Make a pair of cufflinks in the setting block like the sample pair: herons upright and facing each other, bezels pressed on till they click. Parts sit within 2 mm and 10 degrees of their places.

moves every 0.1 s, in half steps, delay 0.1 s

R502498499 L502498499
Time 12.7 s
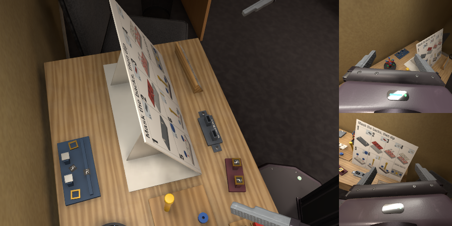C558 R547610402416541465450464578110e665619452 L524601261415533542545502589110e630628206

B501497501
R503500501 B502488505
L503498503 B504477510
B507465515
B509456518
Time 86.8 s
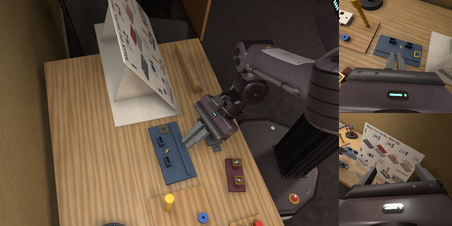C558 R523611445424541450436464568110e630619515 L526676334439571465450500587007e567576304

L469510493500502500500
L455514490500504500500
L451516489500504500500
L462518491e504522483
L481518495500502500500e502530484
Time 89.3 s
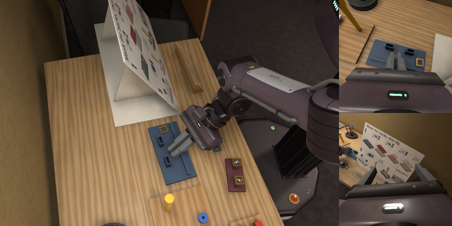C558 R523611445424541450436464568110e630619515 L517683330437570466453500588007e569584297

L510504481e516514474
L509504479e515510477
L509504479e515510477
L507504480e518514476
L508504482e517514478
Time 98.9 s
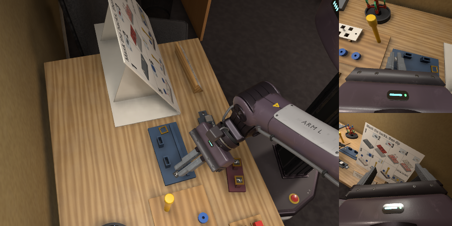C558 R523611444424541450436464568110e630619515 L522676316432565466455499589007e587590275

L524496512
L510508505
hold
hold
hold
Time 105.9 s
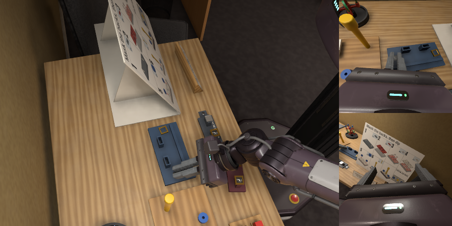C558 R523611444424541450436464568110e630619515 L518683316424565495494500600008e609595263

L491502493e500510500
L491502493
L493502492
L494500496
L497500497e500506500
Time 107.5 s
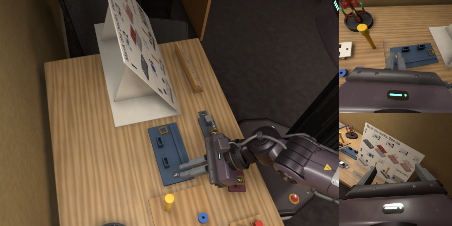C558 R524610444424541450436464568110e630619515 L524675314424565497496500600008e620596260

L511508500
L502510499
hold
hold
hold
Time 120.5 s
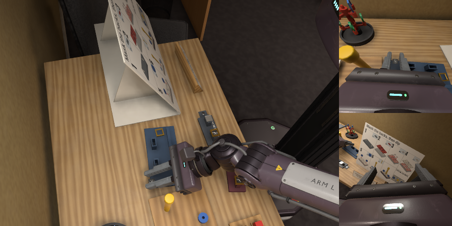C558 R523611444424541450436464568110e630619515 L501681310417555488486500599021e601599266

hold
L503502501
hold
hold
L502500499502500499497
L502500499502500499496
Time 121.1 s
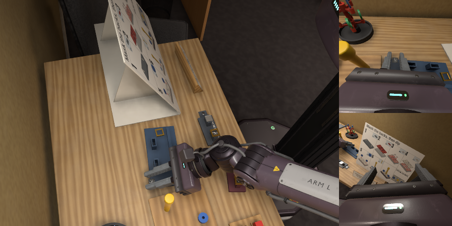C558 R523611444424541450436464568110e630619515 L501683310417555488486500599021e601600267

L502498499
hold
hold
L502498499498500501497
hold
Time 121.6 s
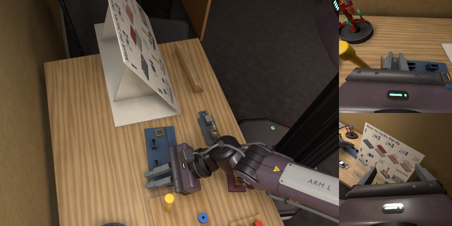C558 R523611444424541450436464568110e630619515 L501683310418556488486500599017e601600267

hold
hold
hold
L502488499
L502476499
L502466499
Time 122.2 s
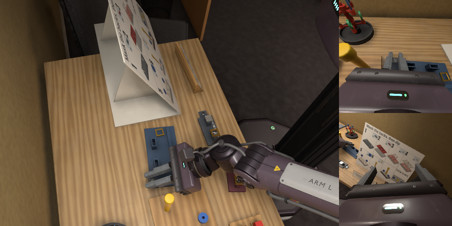C558 R523611444424541450436464568110e630619515 L501681310418555488486500599016e601599267

L503458501
L509456505
L518458512
L537472524500498500500
L555486541501494502500e501496497
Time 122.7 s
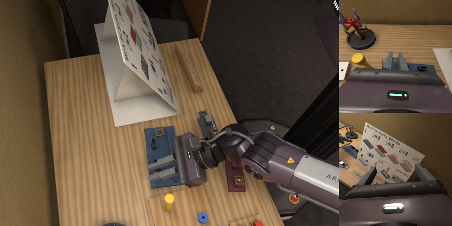C558 R523611444424541450436464568110e630619515 L504671312417555488486500599016e605597264

L573496553500492500500
L582498560500492500500
L587500562500492500500
L588500564500492500500
L585502563500492500500
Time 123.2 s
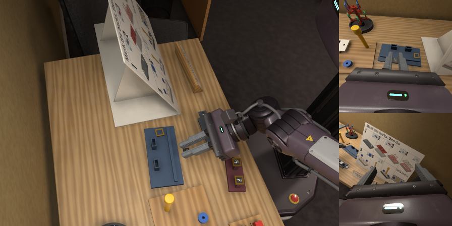C558 R523611444424541450436464568110e630619515 L527670330419555482478500598016e603598265

L582502560500492500500
L569504550500494500500
L555506536500494500500
L533510519e473516524
L514514507e487514511
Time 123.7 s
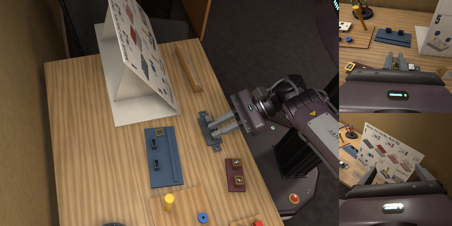C558 R523611445424541450436464568110e630619515 L543671341420555477473500596016e591599273

L504510500e495506504
Le500502500
hold
hold
hold
L498502516
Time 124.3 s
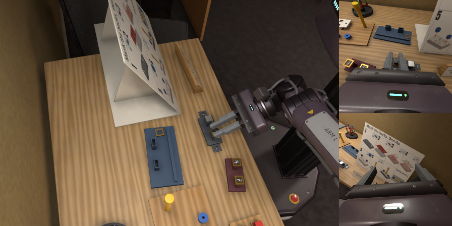C558 R523611444424541450436464568110e630619515 L544673342420555477473500596016e588600275

L492502535
L487504548
L486502553
L491502538
L497504519499500503500
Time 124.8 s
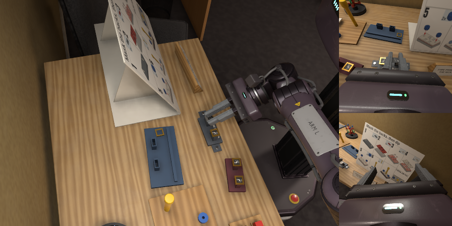C558 R523611445424541450436464568110e630619515 L540674353420556477472500596016e584612281

L500508506
L501510504
L502508499
L502506499
L502504499
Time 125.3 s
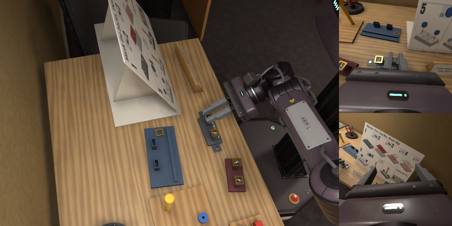C558 R523611445424541450436464568110e630619515 L540676355420555477472500596016e581612284

hold
hold
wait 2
L501500497502500499506
hold
L503500497
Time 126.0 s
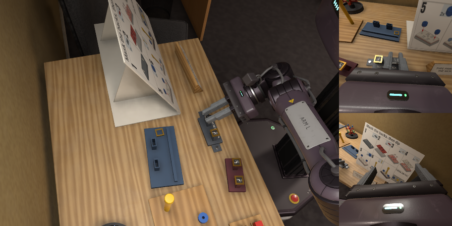C558 R523611445424541450436464568110e630619515 L540677355420555477472500596016e582612284

hold
hold
L501498497
hold
hold
L502492499
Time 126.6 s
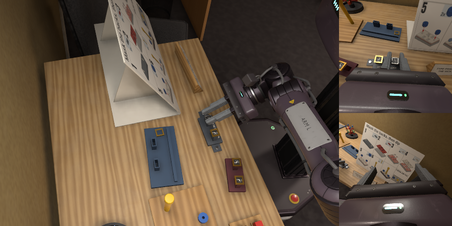C558 R523611445424541450436464568110e630619515 L540677354420555477472500596022e582612284

L501482497
L494470496
L484466493500500500506
L463478489501500497500
L442492484502502493500
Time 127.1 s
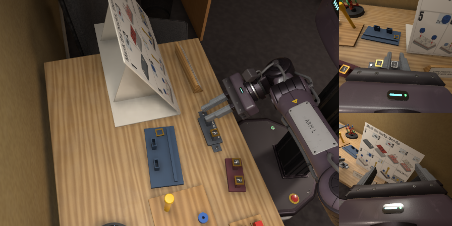C558 R523611445424541450436464568110e630619515 L538671354420555477472500596022e585613281

L427502479502502493500
L420506478502502493500
L419508480503504492500
L425510478503504492500
L437518477502502495500
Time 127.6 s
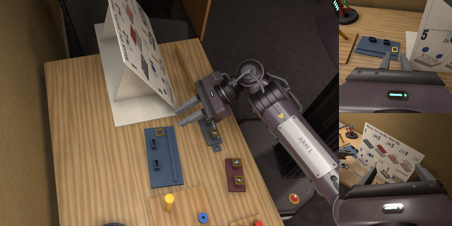C558 R523611444424541450436464568110e630619515 L518671349424562479474500597028e601634280

L457530485
L476530494e498510512
L490522497e498504505
L500514500e498500501
hold
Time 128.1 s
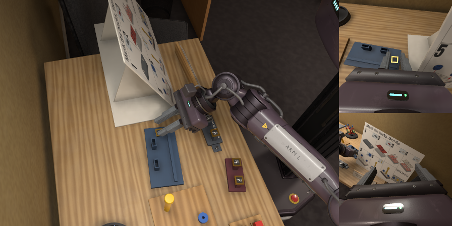C558 R523611445424541450436464568110e630619515 L507678346426564481475500597028e605642286

hold
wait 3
L504502499
L504506499500502500500
L501510497
L501514497
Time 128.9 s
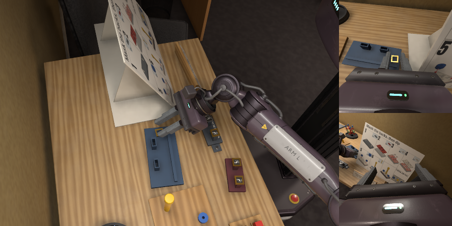C558 R523611445424541450436464568110e630619515 L508680346425564481475500597028e605642285

L501514497
L504510499
L502504499
hold
hold
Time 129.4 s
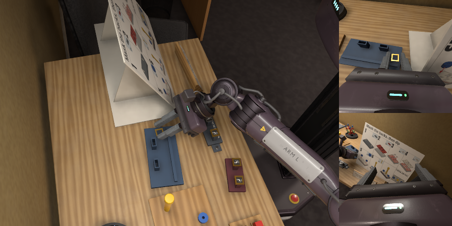C558 R523611445424541450436464568110e630619515 L507683346425564481476500597028e604641285

L503500497500500500497
hold
hold
L502498499500500500497
hold
L502500499500500500497
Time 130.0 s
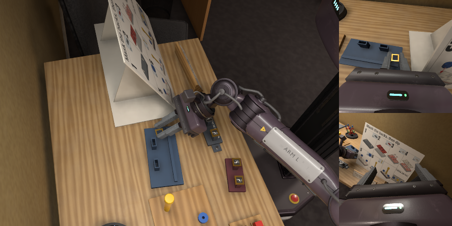C558 R523611445424541450436464568110e630619515 L507683346425564481476500597022e604641285

hold
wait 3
L502490499
L502478499
L502466499
L504462499
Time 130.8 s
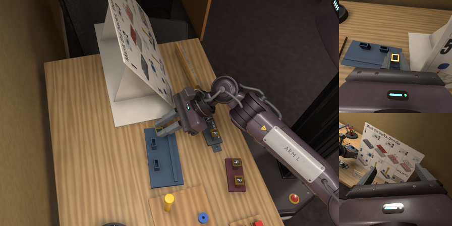C558 R523611445424541450436464568110e630619515 L507680346425564481476500597021e605642285

L509458501
L519460503
L539470511
L560480515500498500500
L579488520
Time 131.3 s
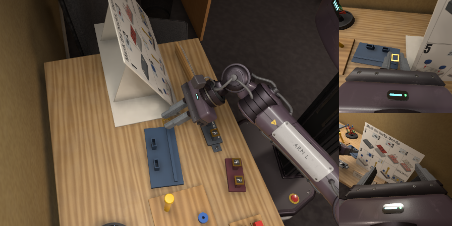C558 R523611445424541450436464568110e630619515 L513671348425564481476500597021e606642285

L591494524500498500500
L593496523500496500500
L589500523500496500500
L571508517
L549516511500498500500e474476504
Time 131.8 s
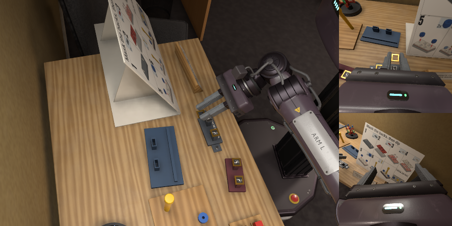C558 R523611445424541450436464568110e630619515 L537669354426564479473500596021e599628278

L527518504e481486505
L512516502
hold
L502502499
hold
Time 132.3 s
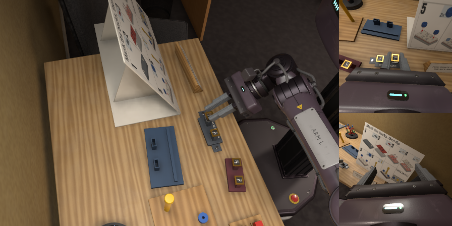C558 R523611445424541450436464568110e630619515 L541673355426564479472500596021e594624278

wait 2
L502504499
L502510499500498500500
L502512499
L504512499
L504510499
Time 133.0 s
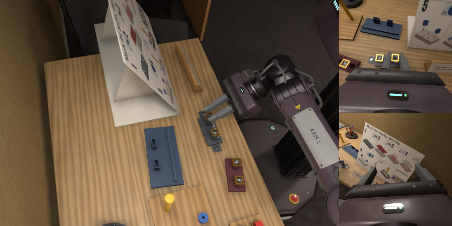C558 R523611445424541450436464568110e630619515 L541675355426564478472500596021e594624279

L504510499
hold
hold
hold
L501500497502500499506
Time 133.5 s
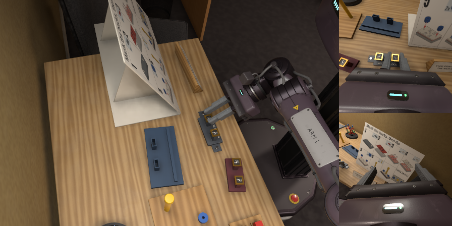C558 R523611445424541450436464568110e630619515 L542677355426564478472500596021e593624279

hold
hold
hold
hold
hold
R504494499 L502494499e496494501
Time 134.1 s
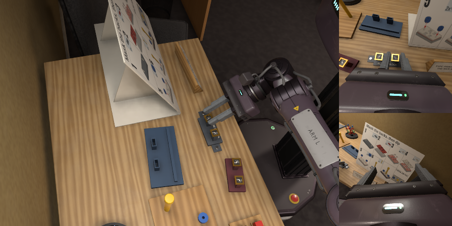C558 R523611445424541450436464568110e630619515 L542677355426564478472500596027e593624279

R504480499e498480501 L502480499e496482501
R502464499e496464501 L502464499e503470501
R502452499e494452502 L504454499e504462500
R503448497e495448504 L504450499e504462499
R503452497e495452504 L501454497e504464499
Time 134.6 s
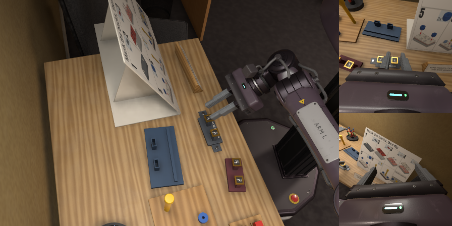C558 R523602445424541450436464568110e629613516 L542669355426564478472500596027e593618279

R504462499e498460501 L501464497e501464502
R502476499e506468498 L502476499e495462504
Le495478504
hold
hold
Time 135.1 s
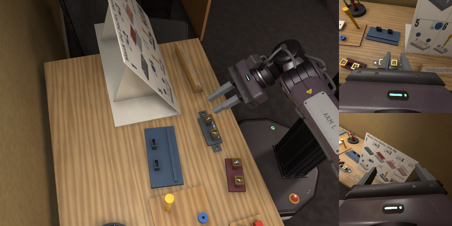C558 R523596445424541450436464568110e630604515 L542662355426564478472500596027e593608279

hold
hold
L503490497
L504484499
Le516518498
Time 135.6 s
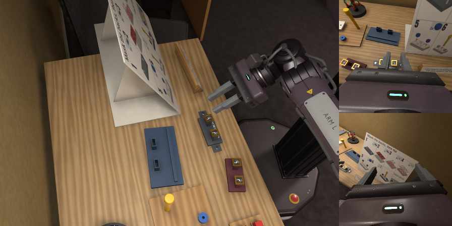C558 R523596445424541450436464568110e630604515 L541661355426564478472500596027e593608279

Le524530501
Le527534502
L501498497e526534507
Le523536510
Le522536513
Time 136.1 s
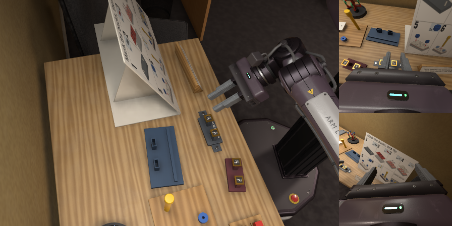C558 R523596445424541450436464568110e630604515 L541660355426564478472500596027e599615279

Le521538515
Le519538521
Le520538524
Le519540527
Le521542531
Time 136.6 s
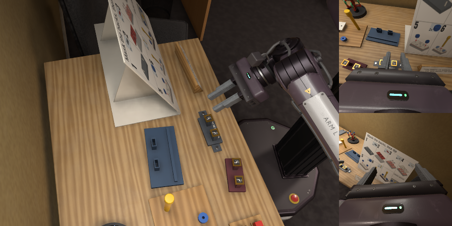C558 R523596445424541450436464568110e630604515 L541660355426564478472500596027e605625284

Le523544536
Le522542541
L502498499500502500481e521536537
L502496499500508496500e516520519
L502498499501516491500e513506501
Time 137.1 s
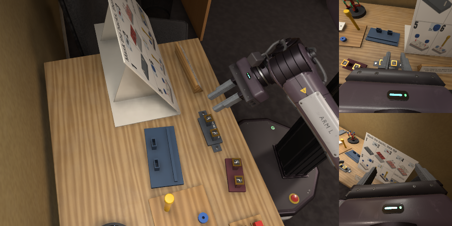C558 R523596445424541450436464568110e630604515 L541660355427565481474500597027e613637293

L502500499503526486500
L503508501503538480500
L503514503502554471500e473438437
L505518502497564465500e457410424
L509520501493568462500e451402436
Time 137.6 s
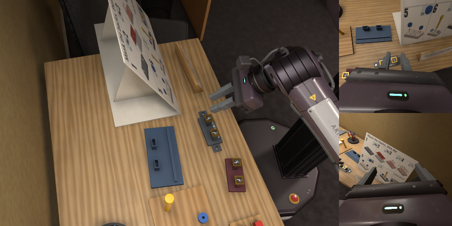C558 R523596445424541450436464568110e630604515 L542662356438578505509501600027e611631286

L510520498490568463500e448408456
L510520494486568465500e441418480
L510518492480566467500e432426497
L510516492477566470500e426430514
L507514491474564474500e423432528
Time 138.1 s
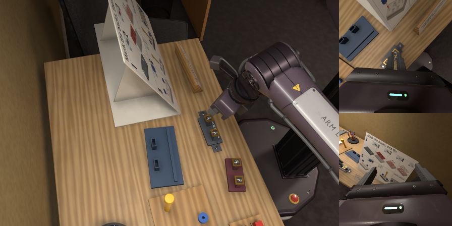C558 R523596444424541450436464568110e630604515 L544668355476595520567501574007e596607276

L506514489475558480500e429434537
L506512487477550485500e440442539
L504508488479540489500e452456536
L503504490484530493500e465470531
L502502495490520495500e477476522
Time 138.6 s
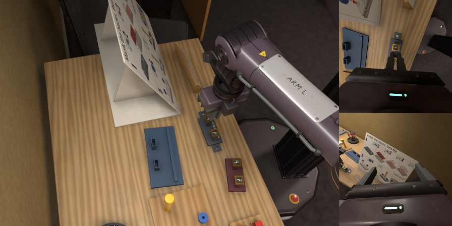C558 R523596445424541450436464568110e630604515 L544671352498600504594500535007e579591285

L502502495495512498500
hold
hold
hold
hold
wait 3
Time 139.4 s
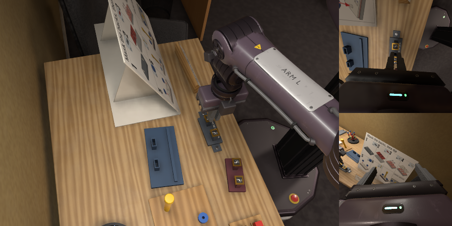C558 R523596445424541450436464568110e630604515 L544672352500600500596500528007e576588287

hold
L497508510e488490513
L495516519e478482526
L495518519e480486525
L497518514e486492519
L498518505e491498514
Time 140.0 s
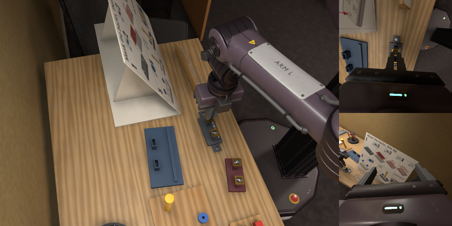C558 R523596445424541450436464568110e630604515 L543675355500600500596500528007e573585291

L502518499e495500509
L503518497
L501518497
L501524497498500501500
L501528497
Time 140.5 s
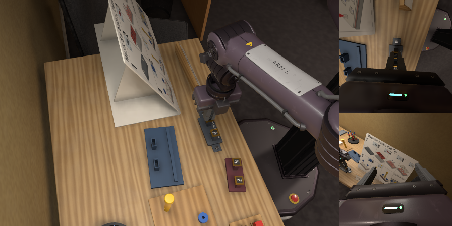C558 R524595445424541450436464568110e630604515 L543678356499600500596501528007e572585293

R497500497 L503528497
hold
hold
hold
L503520497
L503512497e498490501
